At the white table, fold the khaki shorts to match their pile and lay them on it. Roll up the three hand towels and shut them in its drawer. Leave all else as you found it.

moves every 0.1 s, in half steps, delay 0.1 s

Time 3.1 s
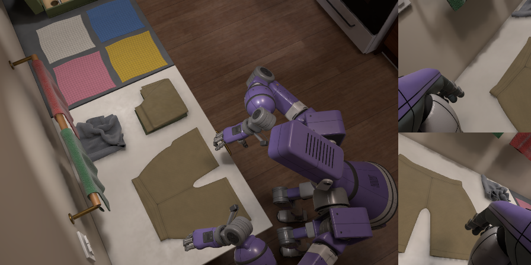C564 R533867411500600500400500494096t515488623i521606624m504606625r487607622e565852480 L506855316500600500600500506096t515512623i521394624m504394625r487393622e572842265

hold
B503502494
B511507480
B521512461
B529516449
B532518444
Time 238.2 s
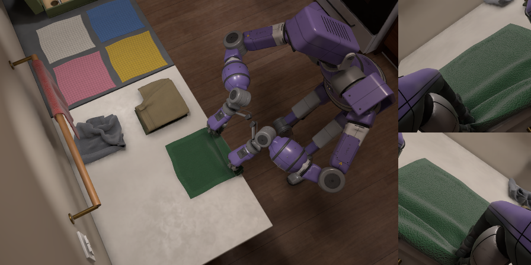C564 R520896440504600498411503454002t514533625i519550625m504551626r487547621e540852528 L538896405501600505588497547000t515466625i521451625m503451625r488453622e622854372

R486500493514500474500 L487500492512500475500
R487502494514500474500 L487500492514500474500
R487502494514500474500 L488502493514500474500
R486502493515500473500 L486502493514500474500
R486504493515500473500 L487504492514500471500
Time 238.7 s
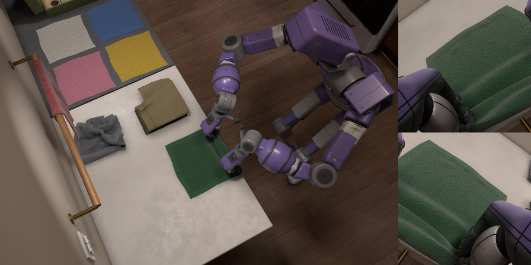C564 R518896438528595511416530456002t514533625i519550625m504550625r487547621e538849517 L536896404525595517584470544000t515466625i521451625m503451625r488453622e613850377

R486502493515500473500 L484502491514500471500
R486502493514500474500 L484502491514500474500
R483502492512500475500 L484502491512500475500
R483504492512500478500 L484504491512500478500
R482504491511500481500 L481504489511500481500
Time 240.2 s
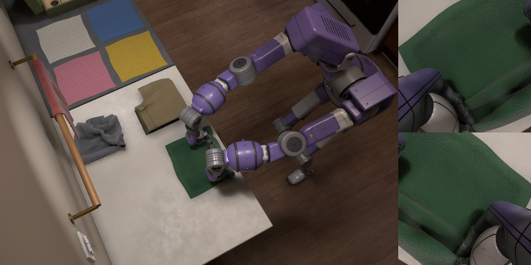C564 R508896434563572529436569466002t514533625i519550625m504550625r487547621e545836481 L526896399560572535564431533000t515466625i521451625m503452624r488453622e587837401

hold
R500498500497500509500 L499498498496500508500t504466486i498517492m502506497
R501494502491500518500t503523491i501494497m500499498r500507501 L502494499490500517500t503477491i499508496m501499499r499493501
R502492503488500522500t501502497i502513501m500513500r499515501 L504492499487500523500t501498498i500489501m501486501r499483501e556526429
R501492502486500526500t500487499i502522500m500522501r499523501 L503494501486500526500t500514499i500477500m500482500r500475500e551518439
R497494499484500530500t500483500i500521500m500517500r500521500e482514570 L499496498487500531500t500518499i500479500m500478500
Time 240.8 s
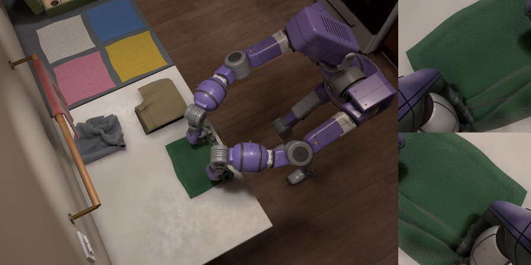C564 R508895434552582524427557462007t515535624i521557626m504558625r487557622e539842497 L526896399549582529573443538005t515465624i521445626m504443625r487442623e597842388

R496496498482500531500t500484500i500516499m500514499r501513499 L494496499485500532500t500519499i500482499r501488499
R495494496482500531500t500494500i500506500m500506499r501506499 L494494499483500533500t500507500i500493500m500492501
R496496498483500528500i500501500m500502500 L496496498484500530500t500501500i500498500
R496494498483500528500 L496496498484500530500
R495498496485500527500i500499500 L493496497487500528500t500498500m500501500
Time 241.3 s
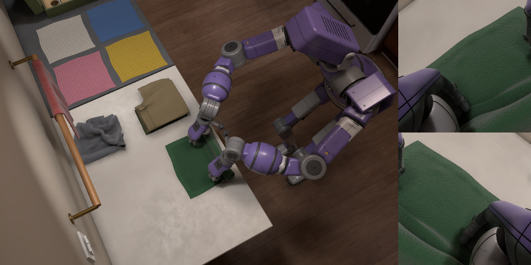C564 R506895433526596510415528455041t515519624i521575625m504575625r487575621e537846512 L524895398523596516585472545042t515482624i521425625m504425626r488426622e607846379

R492498496487500523500i500499500 L493498497490500524500
R492498496488500522500 L492498496488500522500
R492498496489500519500 L489498495488500522500
R491498494489500519500 L491498494490500521500
R491498497488500522500e501506516 L492498496489500519500
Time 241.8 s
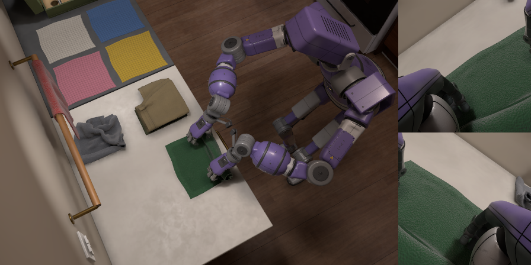C564 R503894431505600498412504454040t515519624i521574625m504574625r487575621e538849518 L521894396501600505589497546041t515481624i521425625m504426626r488425622e613850376

R492498496488500522500 L492498496487500521500
R492498496489500519500 L492498496489500519500
R496500498493500512500 L496500498494500513500
hold
L500500500500500500500
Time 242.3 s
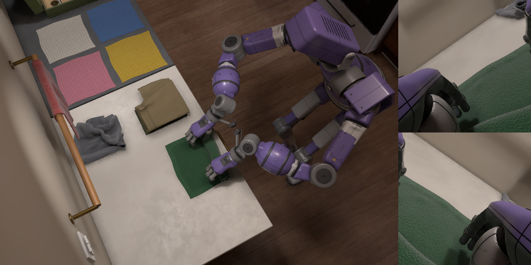C564 R501894430489599490412486454040t515519624i521574625m504574625r487575621e539851521 L519894395485599497588514546040t515481624i521425625m504426626r488425622e616852375

hold
hold
R500498500
R500494500 L500496500498500501500
R501488502499500503500 L501490502
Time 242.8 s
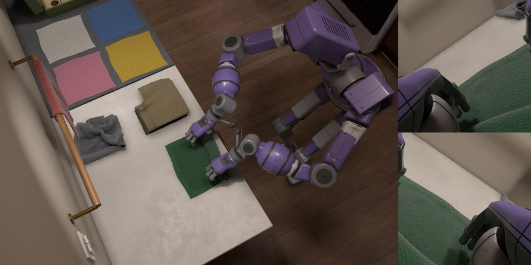C564 R501893430489599490412486454040t515519624i521574625m504574625r487575621e539850521 L519893395486599496588515546040t515481624i521425625m504426626r488425622e616852375

R502486503 L504486502499500503500e503490493
R504486502498500504500 L504486502499500503500
R503486501 L503486501498500504500
R504488502 L503486501
R501492502498500501500 L503492501
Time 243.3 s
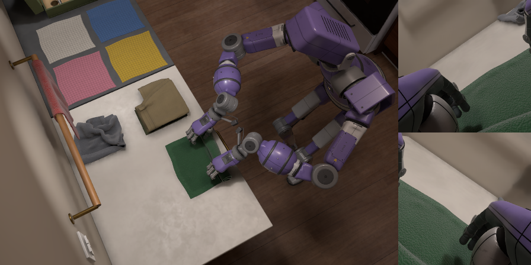C564 R502889430487599489413483454040t515519624i521574625m504574625r487575621e538850522 L520890395483598495587517546040t515481624i521425625m504426626r488425622e617850374

hold
hold
hold
R507500503502500499500t500498500i500503500m500503500r500503500 L504498502502500499500t500503501i500498500m500497500r500497500
R514498507502500496500 L508498504502500496500
R522498512503500493500i500502500 L511496505503500493500t500502500
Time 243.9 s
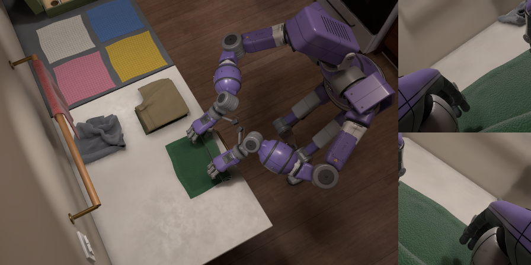C564 R503889431487599489413484454043t515518624i521576625m504576625r487577621e538850523 L521889396485599496588516546044t515483625i521424625m504424626r488423622e617850374

R526498514503500493500 L512496507503500493500
R529498514504500495500 L516498509
R529498514504500495500e498494511 L518498509502500496500
R527498515 L518498509
R527498515 L518498509
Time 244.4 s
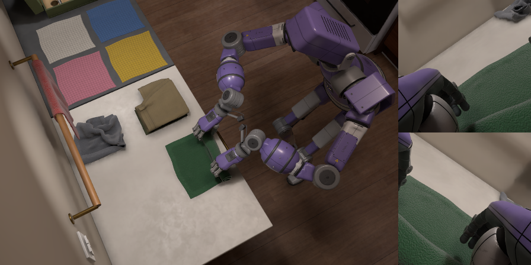C564 R511888435492599492412489454045t515517624i521577625m504577625r487578621e538849526 L525888399489599498588511546045t515483624i521423625m504423626r488423622e618850373

R526500514 L519502511
R523502513 L521504510
R522514512497500507500 L521514510497500507500
R521526510493500512500 L519524511493500512500
R514530507 L513530508
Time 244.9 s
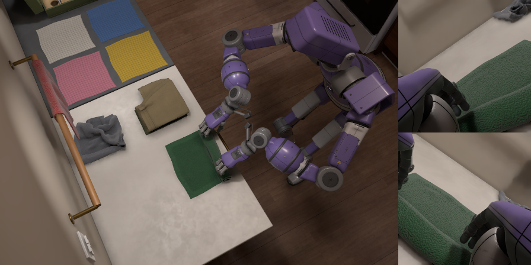C564 R517892438487599489413483454045t515517624i521577625m504577625r487578621e540852531 L531892401483598495587517546045t515483624i521423625m504423626r488423622e623853372

R505530504 L505530504e507510500
R500528500 L500530500500500500500e504506502
R499524498500500500500 L500524500e504506502
R499518498 L500518500
R500514500 L500516500
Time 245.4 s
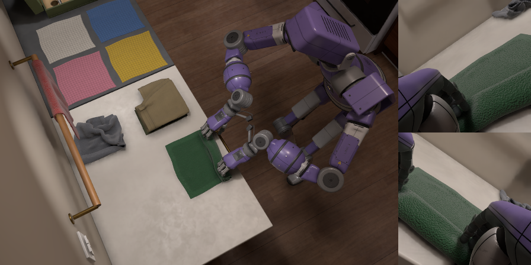C564 R517898438487598489413483454045t515517624i521577625m504577625r487578621e542855531 L531898401483598495587517546045t515483624i521423625m504423625r488423621e624855372

R500508500
hold
hold
R507502503m500499500 L507504503
R512502507499500503500 L514504507
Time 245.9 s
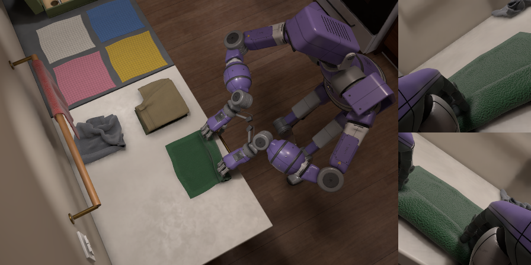C564 R518898439486598489413482454045t515517624i521577625m504578625r487578621e542856532 L532898402483598495587518546046t515483624i521423625m504422626r488422622e624856372

R514506507497500509500e503504512 L518504509
R516510509492500517500 L521502510m500501499
R517512510485500524500i500499500r500499500 L521502510
R517514510484500530500 L519504511498500501500
R516514509483500533500m500498500 L519508511493500512500
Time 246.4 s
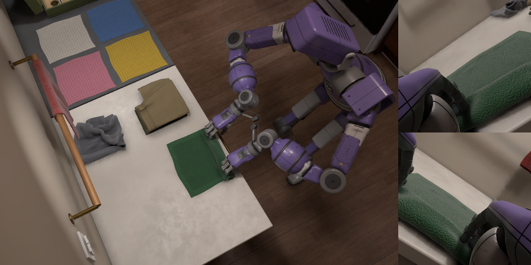C564 R521900440469593480418463457045t515517624i521577625m504578625r487578621e546861536 L536898404482598494587519545046t515483624i521422625m504422625r488422622e627857372

R517516508482500534500 L521512510488500525500
R516516509482500531500r501499500e524530515 L522514512485500532500r499501500
R516516509482500531500e524528510 L523516513482500534500m500501501e536530507
R513516508482500534500i500498500e526530507 L522514512482500534500i500502500
R512516507482500534500e527530504 L519514511483500533500m500502501r500501500
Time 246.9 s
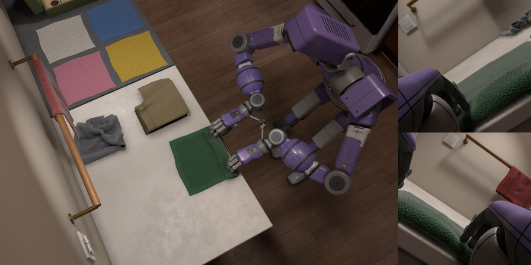C564 R524902442443575466434433465045t515517624i521578626m504577626r488577622e552869540 L541901406456588481578548541046t515483624i521422626m504422625r487422622e636864373

R512516507483500533500e525530498 L519516511483500533500
R513514506484500530500m500497499e523526494 L518516509483500533500r501501500
R513510506487500523500r499499500 L518514509483500533500m500502499
R513508506491500516500 L518514509482500534500
R514506507496500508500i500498499 L517516510482500534500
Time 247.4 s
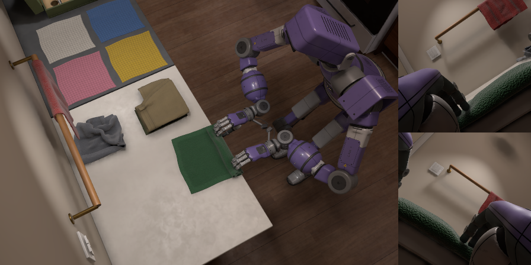C564 R526904443427554458452416475045t515517624i521577626m504577625r487577622e558875540 L544903408432566468559575531045t515483624i521423626m504423625r488423622e643872378

R512502507m500498500 L514514510484500530500
R506502506 L509510506489500519500
Ri500498500 L504504502i500501499
hold
Ri500499500 L500500500
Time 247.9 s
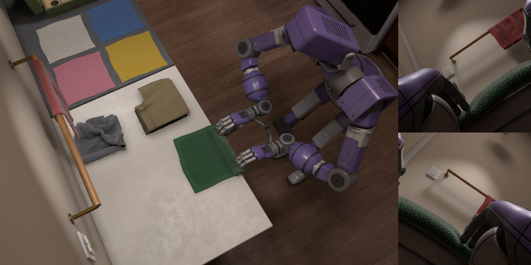C564 R528904444426553457453415475044t515517624i521576625m504576625r487577622e558875540 L546905409423553464547585524045t515483624i521424625m504423625r488423622e644876381

Rt500502500i500497500m500496500r500497500 Lt500497500i500503500m500504500r500503500
R499500498t500505500i500496500m500495500r500495500 L499498498t500495500i500504501m500505500r500505500
R499498498m500495500r500495500 L499496498m500505500r500505500
R499496498t500504500i500496500m500494499r500495500 L497496499t500496500i500504500m500506500r500505500
R497496499t500504500i500496500m500494499r500495500 L497496499t500496500i500506500m500506500r500505500
R497496499i500496500m500494500r500495500 L497496499i500506500m500506500r500505500
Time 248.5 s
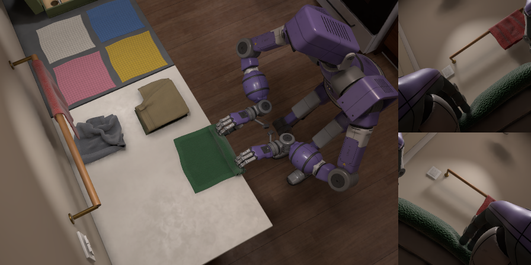C564 R528903444426553458453415475034t515522624i521572625m504571625r487571622e558875540 L546903409423553464547585524034t515478624i521429625m504429626r488429622e644876381

R499496498t500504500i500495500m500495500r500495500 L499496498t500496500i500505500m500507499r500506500
R499496498t500504500i500495500m500495500r500494500 L499496498t500496500i500506500m500507499r500506500
R497496499t500504500i500495500m500494499r500494500 L499496498t500496500i500506500m500507499r500506500e494494494
R496496498t500504500i500495500m500494500r500494500 L496496498t500496500i500506500m500506500r500506500
R496496498t500504500i500495500m500494500r500494499 Lt500496500i500507499m500506499r500506499
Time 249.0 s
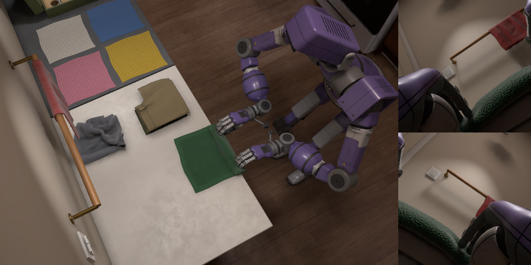C564 R527902444426553458453415475022t515528624i521566626m504565626r487564622e558875540 L545902409423553464547585524021t515472624i521437626m504436626r488437622e643875380

R499496498t500504500i500494500m500494500r500493499 L499498498t500496500i500507499m500506499r500506499
R499496498t500504500i500494500m500493499r500493499 L499496498t500495500i500507499m500507499r500506499
R496496498t500504500i500494500m500493499 L497496499t500495500i500506500r500506500
R496496498t500505500i500493499m500493499r500495500 L497496499t500494500i500506500m500506500r500505500
R497496499i500493499m500494499r500495500 L497496499t500494500i500506500m500506500r500506500
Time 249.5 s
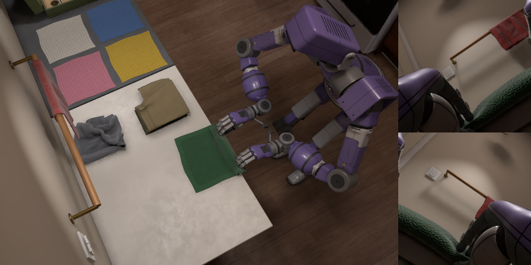C564 R527901443426553457453415475012t516532625i521559626m504558626r487556622e557874540 L545901409423553464547585524010t515468625i521444626m504442626r487444622e643874379

R497496499t499506499i500493499m500493499r501495500 L496496498t500493499i500508499m500507499r500506499
R496496498t499507499i500493499m501493499r501494500 Lt500492499i500508498m500508499r500507499
Rt499503499i500493499m501492499r500494500 L499498498t500494499i499508498m500508499r500506499
R497496499i500493499m501497498 L499496498i499504499m500503499
Ri500492498 Lt501483495i498510496m501506496
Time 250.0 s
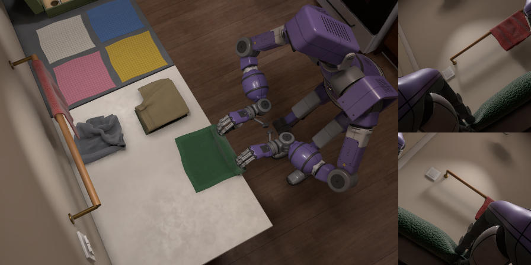C564 R527899443427553458453415475007t516531625i522553626m504554626r487549623e557874541 L544900408423553464547585524004t514467626i521449626m503448627r487451622e643874379

Rt500509498i499495498m500495498 Lt503472489i498516493m501509494
R497500499t501520494i498490496m500492497 L500500500t504465485i498520491m501511494
Rt502530489i498485493m500489496
Rt503533486i498482492m501489494
hold
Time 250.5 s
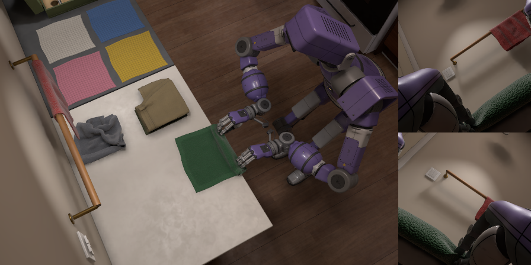C564 R526899443426553458453415475003t516534625i523552626m503553626r487548622e557874541 L544899408423553464547585524000t514465625i521451625m503450626r487452622e643874379

Rm502489494
R498500501502500496500 L499500498503500498500
R497498499504500492500m501488494 L497498499504500492500
R496498498507500486500 L496496498506500487500
R496496498509500482500e487484502 L495496496509500482500
R493494497512500478500 L495494496513500479500
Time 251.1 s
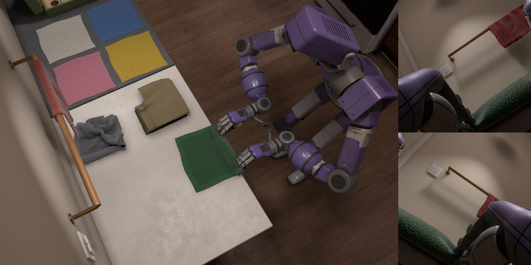C564 R526899443431560460447420472003t516534625i523552626m504553626r487548622e555872541 L544899408427560466553580527000t514465626i521451625m503450625r487452622e643872377

R492494496512500475500t502532486 L493492497513500477500
R492492496514500474500 L492492496514500474500
R492492496514500474500 L492492496514500474500e483478485
R492494496514500474500 L492492496514500474500e478476486
R491494497514500474500 L492494496514500474500e481478489
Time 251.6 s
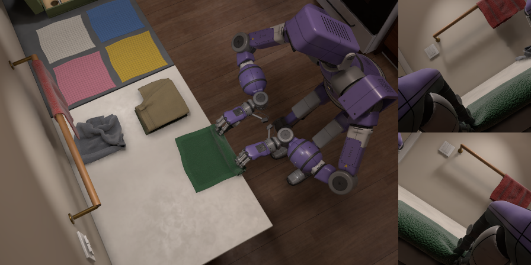C564 R525897442447578468431438464002t516534625i523551626m504552626r487547622e551867540 L543898408443578474569562536000t514465626i521451625m503450625r487453621e639867374

R491494497514500474500m501489495 L492494496514500474500e479476490
R492496496514500474500 L489494495514500474500
R491496494514500474500i496483492 L489496495514500474500
R489496495514500474500 L489496495514500474500
R489496495514500474500e479472483 L489496495514500474500
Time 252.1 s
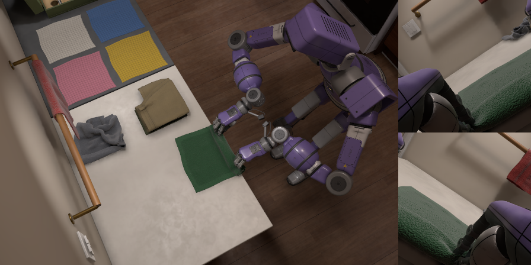C564 R523896441467592479418461457002t516534625i523550625m503551626r487547622e546861537 L541897407464592485582539543000t514465626i521451625m503451625r487453621e634861372

R489498495514500474500 L489496495514500474500
R488498493514500474500 L491496494512500475500
R488496493514500474500 L488496493514500474500
R488496493514500474500 L487496492514500474500
R488498493514500474500 L488498493514500474500
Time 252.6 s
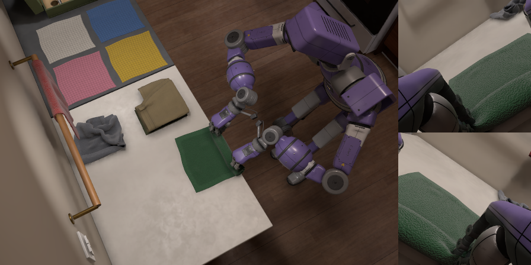C564 R521896441490599491412487454001t516533625i524549625m503550625r487547622e542855532 L539896406487599497588513546000t514465626i521452625m503451625r487453621e626856372

R488498493514500474500 L488500493514500474500
R487498494514500474500 L486500493514500474500e467478505
R486500493514500474500 L486500493514500474500
R486502493514500474500 L488500493512500475500
R486500493514500474500 L487500492514500474500
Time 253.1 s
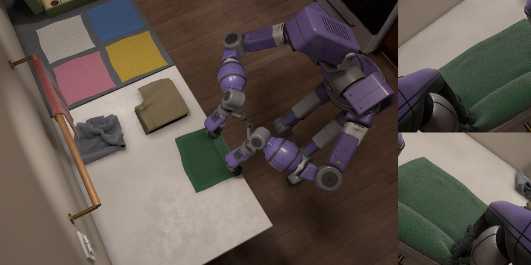C564 R519895439514599504412514454001t516533625i524549625m503549625r487547622e539851523 L537896405511599510588486546000t514466626i521452625m503452624r487453621e618851374

R487502494514500474500m501491496e492480462 L487502492514500474500
R486502493514500474500 L486502493515500473500
R486504493515500473500 L484502491514498471500
R486504493515500473500t503534486 L484504491513500472500
R486504493514500474500 L486504493514500474500
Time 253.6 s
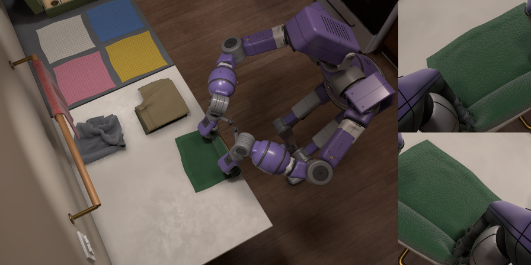C564 R516896438538591516419542458000t516533625i524549625m502548625r487547622e538847512 L534895403535591523580458542000t514466626i521452625m503452624r487453621e607848379

R484502491512500475500 L484504491512500475500
R482502491512500478500i495484493m503492496 L483504490512500478500
R479504490511500481500 L481504489511500481500
R478506488510500483500 L478504488509500482500
R479506490508500487500t502535485m500490495 L478506488507500486500
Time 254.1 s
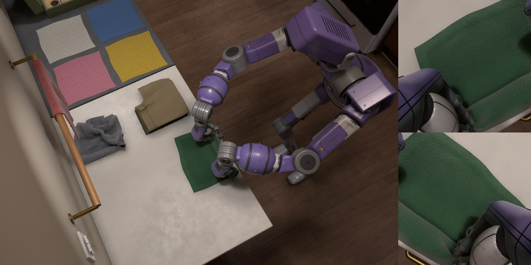C564 R512896435558577526432564464000t517533626i523548625m506548625r487547622e540842495 L530896401555577533568436535000t514466626i521452625m503452624r487453621e595843390

R480504492506500491500 L481506489505500489500
R484504491504500492500 L486504490503500493500
R488504493 L490502492
R493502497502500499500 L494502494499498498500
L496502498
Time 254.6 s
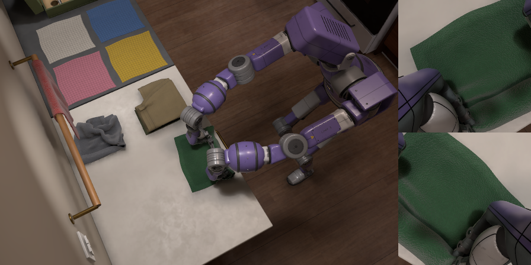C564 R509896434563572529436569466000t517533626i523548625m508548626r487547622e545836482 L527896399560572535564431533000t514466626i521452625m503452624r487453621e587837401

L499502498500500500500
hold
hold
hold
R497498499496500508500t501534485i496485493m497491495 L499498498494500509500t504467485i498516492m502506497
R500496500491500518500t500522492i498497498m497499498r499508501 L500496500490500517500t503480492i499504498m501496500r499491502
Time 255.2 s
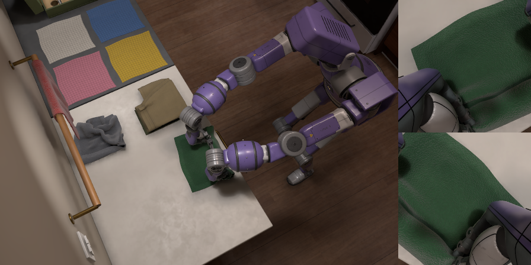C564 R509896434562573529436569466000t517533626i523548625m507548626r487547622e544837484 L526896399559573535565431534000t514466626i521452625m503452624r487453621e589838398

R502494503488502522500t499499498i500514501m498517500r499520501 L504494502488500522500t501502498i500483502m500487500r499479502
R501494502486502526500t499484499i499524500m500527500r499527500 L503494501486500526500t501517499i500474501m499475502r500473500
R497494499484500530500t499480499i499522499r500521500 L499496498484500530500t501521500i500476500m500479501r501478499e546514447
R496496498482498531500t499483500i498517499m500515500r502512499e486512562 L496498498485500532500i500477498m500480500r502484498
R495496496482500531500t500494500i499507500m500506500 L495498496485500532500t500506500i500483498m500486500r502488498
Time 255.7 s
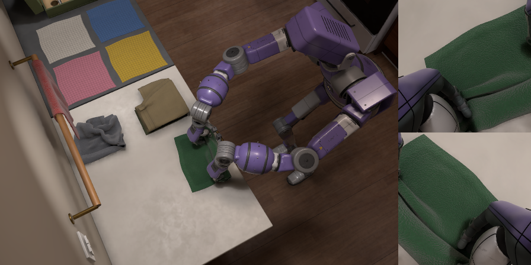C564 R507895433539590517420543458042t515518624i521575625m504575626r487576623e538843504 L525895399537590523580457542040t515482624i521427625m504427625r488424621e601844383

R495496496482500531500m500502500r501502499 L495498496485500532500i500487498m500489500
R495494496484500530500 L495498496485500532500i500492499m500493500
R495494496486500526500 L493498497486500529500i500496500r499501501
R492496496487500523500 L491496497488500525500i500499501m500499500r499505502
R488496493487500521500 L489496495488500522500i500502501m500501500
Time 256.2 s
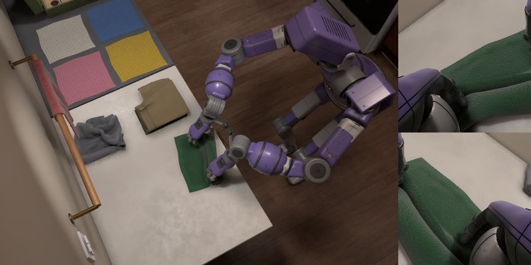C564 R505894432514599504412515454046t515516625i521577626m504577626r488578622e537847515 L523894397511599510588486545052t515483624i521415624m504417625r488419621e610847377

R488498493487500521500 L489496495490500521500i500504502m500503501r499504501
R491496494488500522500 L491496494490500521500i500506501m500505501
R489494495488500522500 L491496494487500521500i500506501m500505501r500501500
R489494495490500521500 L489494495487500521500
R492496496491500518500 L491496497491500518500
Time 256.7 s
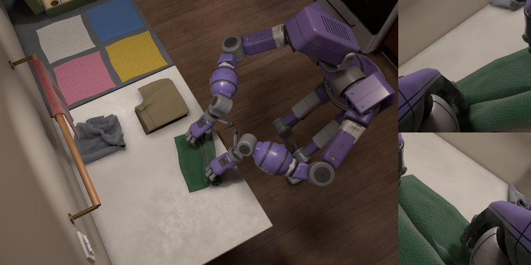C564 R501893430496600494411494454046t515516625i521577626m504577626r488578622e538850519 L520893395493600500589506546046t515483624i521422625m504422626r487422622e614850375

R496498498493500512500 L495498496494500513500
hold
R500500500 L500500500
hold
hold
R500496500 L500496500
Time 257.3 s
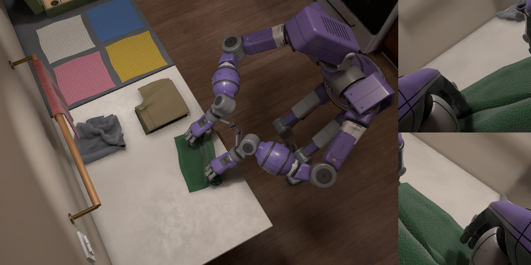C564 R500892429489599491412486454046t515516625i521577626m504577626r488578622e539850521 L518892395486599497588514545045t515483624i521423626m504423626r488423622e616851375

R501492502499500503500e496490505 L503492501
R501488502 L504488502499498503500
R504486502499500503500 L504486502498498504500
R504486502497500502500 L503486501
R503486501497500502500 L503486501498500501500e503490493
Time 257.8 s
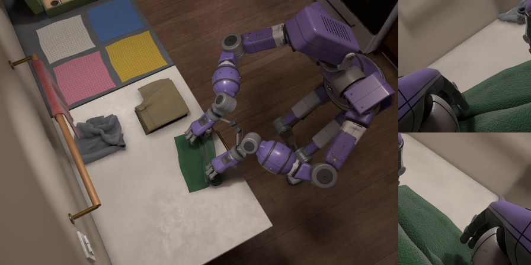C564 R501890430487599490412484454046t515516625i521577626m504577626r488578622e538849522 L519890395484599496587516546045t515483624i521423626m504423626r488423622e616851374

R501490502 L501490502e501490494
L501496502
hold
R500500500 L500500500
hold
